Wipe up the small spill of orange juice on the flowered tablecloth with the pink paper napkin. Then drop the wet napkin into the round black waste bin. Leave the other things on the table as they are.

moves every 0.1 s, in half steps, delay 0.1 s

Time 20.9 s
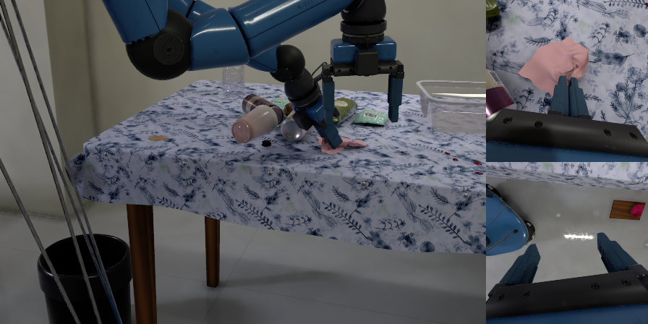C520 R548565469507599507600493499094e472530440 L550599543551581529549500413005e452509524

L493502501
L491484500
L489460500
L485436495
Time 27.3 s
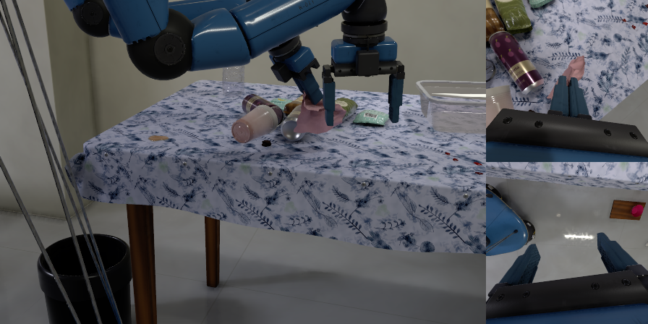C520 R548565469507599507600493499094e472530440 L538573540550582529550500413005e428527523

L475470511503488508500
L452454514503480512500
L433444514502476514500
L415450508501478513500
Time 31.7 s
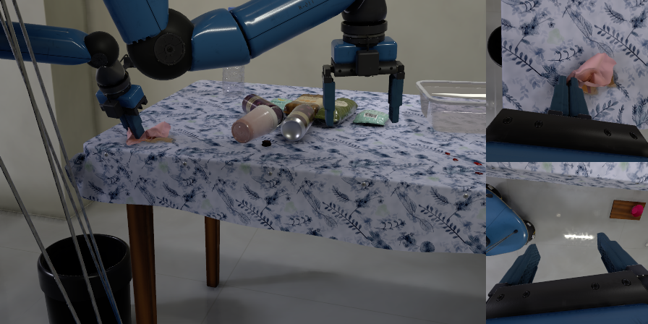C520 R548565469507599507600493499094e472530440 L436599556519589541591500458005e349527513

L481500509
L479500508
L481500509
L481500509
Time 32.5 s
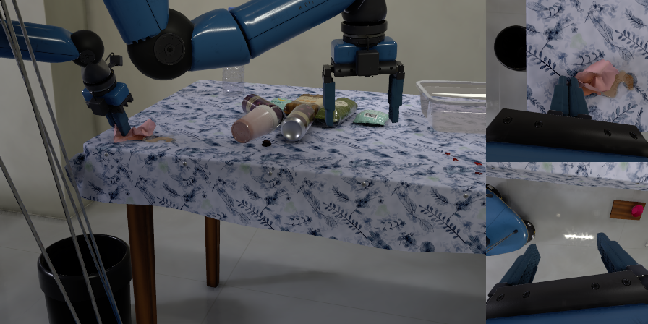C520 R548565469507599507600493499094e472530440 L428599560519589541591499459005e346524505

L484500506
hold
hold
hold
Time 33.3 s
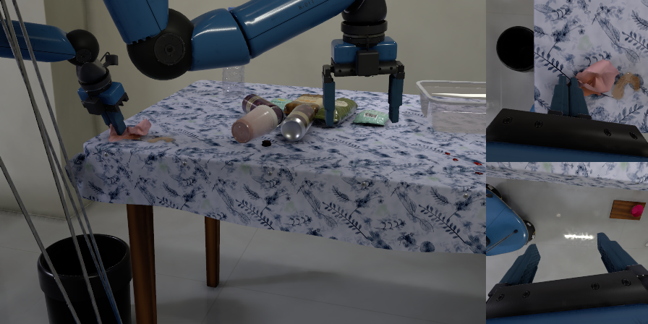C520 R548565469507599507600493499094e472530440 L425599561519589541591500458005e346523501

hold
hold
hold
hold
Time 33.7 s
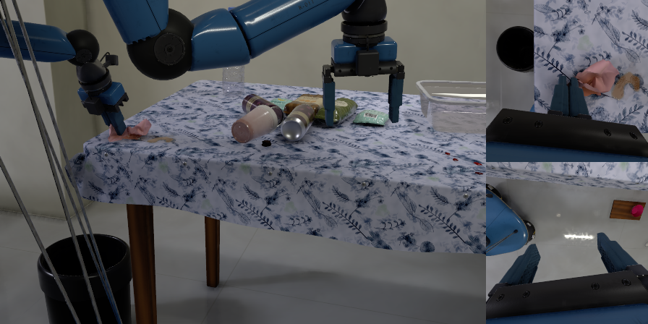C520 R548565469507599507600493499094e472530440 L425599561519589541591500458005e346523501

hold
hold
hold
hold
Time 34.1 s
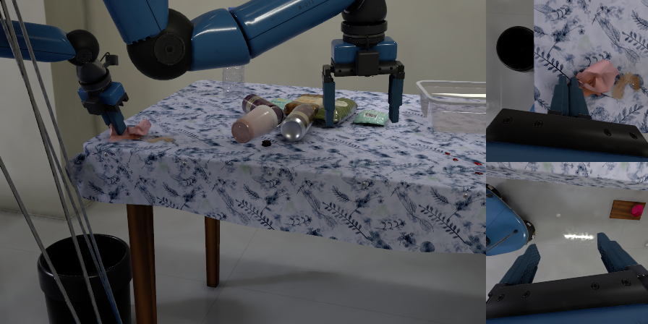C520 R548565469507599507600493499094e472530440 L425599561519589541591500458005e346523501

hold
hold
hold
hold
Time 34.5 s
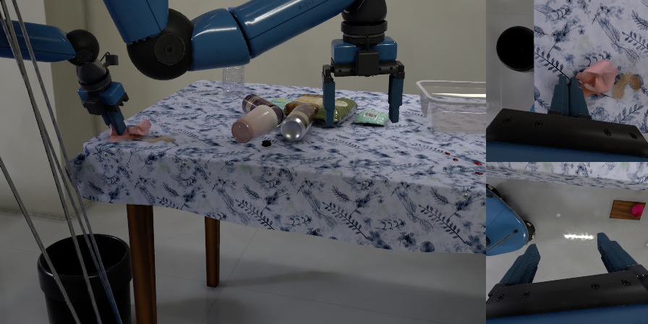C520 R548565469507599507600493499094e472530440 L425599561519589541591500458005e346523501

hold
hold
hold
hold
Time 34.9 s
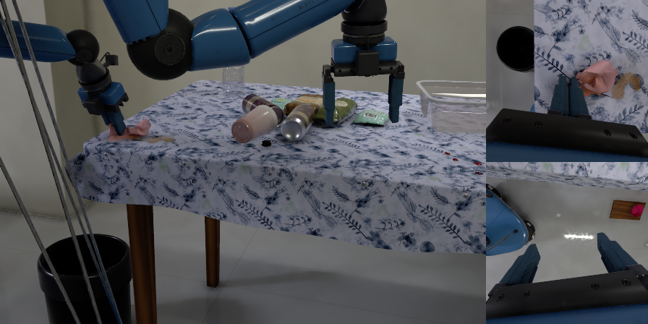C520 R548565469507599507600493499094e472530440 L425599561519589541591500458005e346523501

hold
hold
hold
hold
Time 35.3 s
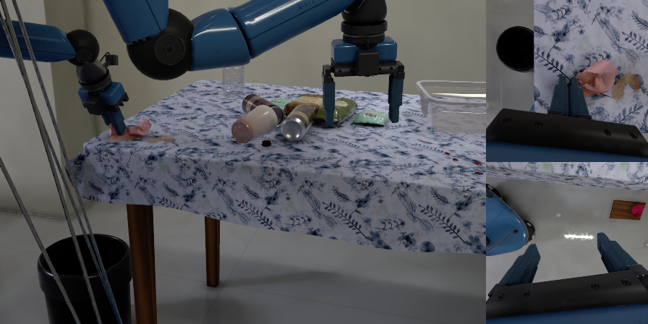C520 R548565469507599507600493499094e472530440 L425599561519589541591500458005e346523501

hold
hold
hold
hold
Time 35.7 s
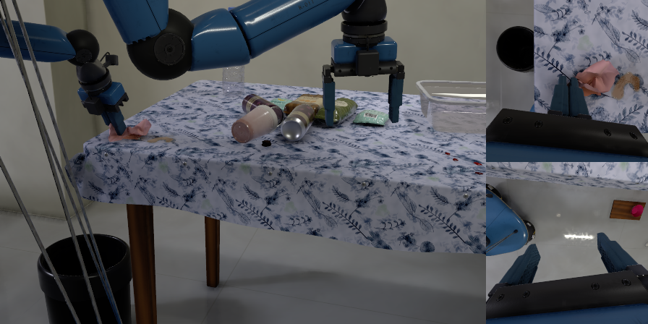C520 R548565469507599507600493499094e472530440 L425599561519589541591500458005e346523501

hold
hold
hold
hold
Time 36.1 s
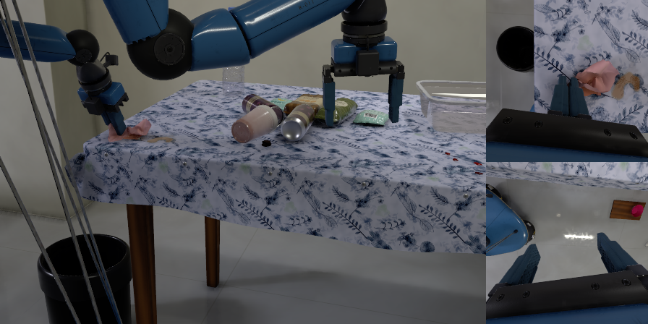C520 R548565469507599507600493499094e472530440 L425599561519589541591500458005e346523501

hold
hold
hold
hold
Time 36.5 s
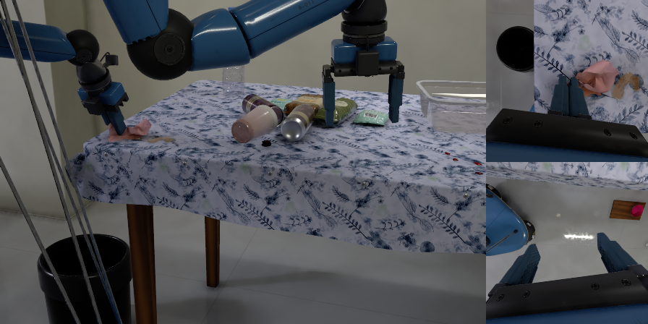C520 R548565469507599507600493499094e472530440 L425599561519589541591500458005e346523501

hold
hold
hold
hold
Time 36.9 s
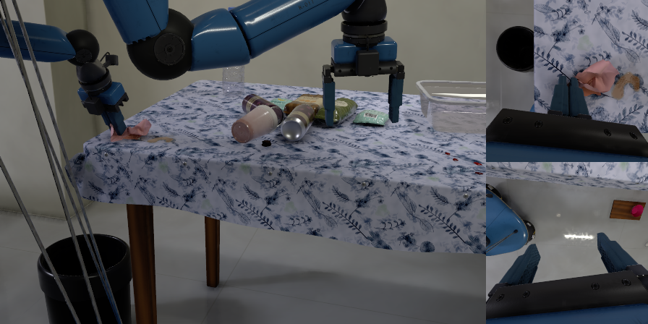C520 R548565469507599507600493499094e472530440 L425599561519589541591500458005e346523501

hold
hold
hold
hold
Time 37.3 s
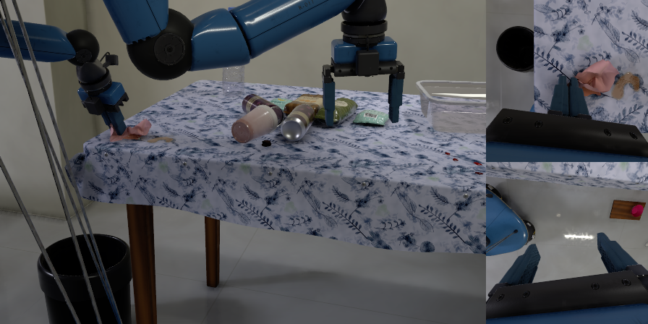C520 R548565469507599507600493499094e472530440 L425599561519589541591500458005e346523501

hold
hold
hold
hold
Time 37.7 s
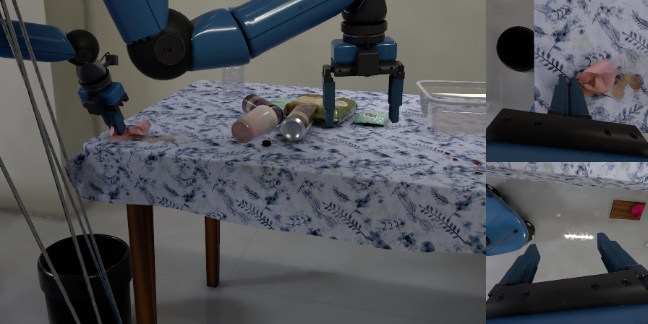C520 R548565469507599507600493499094e472530440 L425599561519589541591500458005e346523501

hold
hold
hold
hold
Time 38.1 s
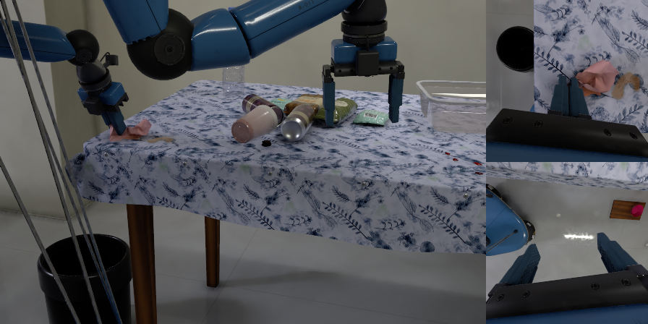C520 R548565469507599507600493499094e472530440 L425599561519589541591500458005e346523501

hold
hold
hold
hold
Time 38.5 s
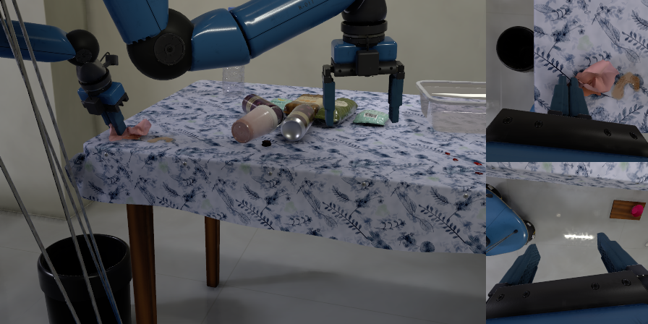C520 R548565469507599507600493499094e472530440 L425599561519589541591500458005e346523501

hold
L509484495
L518468488
L538472479
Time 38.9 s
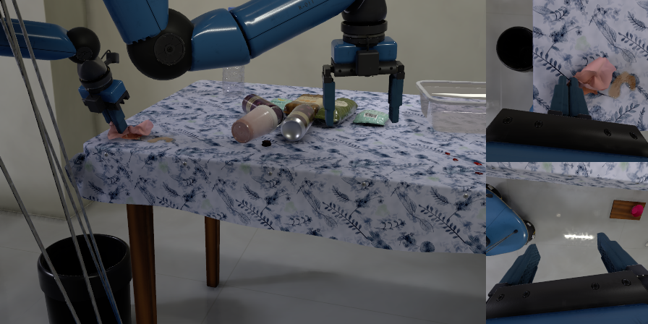C520 R548565469507599507600493499094e472530440 L427595559519589541591500458005e345523504

L553488469
L555512470
L548530475
L539526480
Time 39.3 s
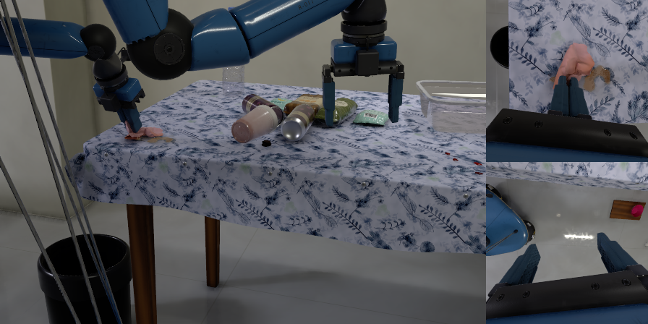C520 R548565470507599507600493499094e472530440 L438597553519589541591500459005e350527517

L531512485500500500500
L525504487
L523502488
L522500490
